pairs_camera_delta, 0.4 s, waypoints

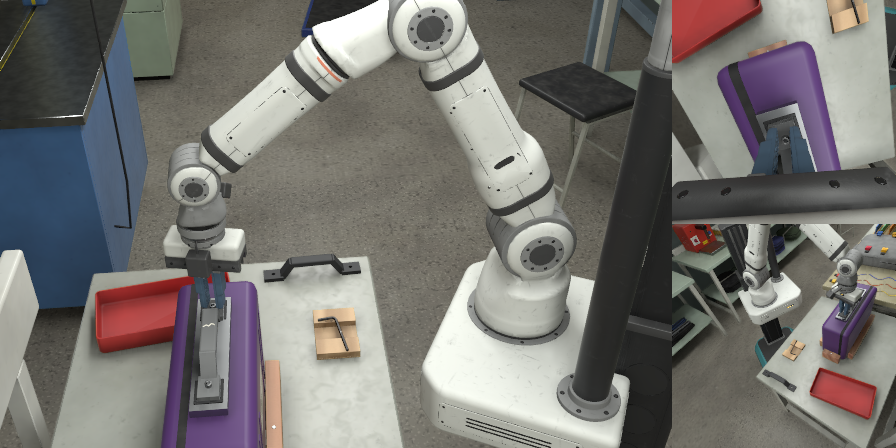R -189 114 1247, 2 81 59, 99 6 -12, 13. Base. Camera 1793, -2 -81 -59

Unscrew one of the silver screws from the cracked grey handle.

position x=+4 y=+1 z=-2 rotation rx=+1.1 ry=+36.5 rz=+26.3 grip=-13 | base forward=+0 left=+0 turn_left=+0.0
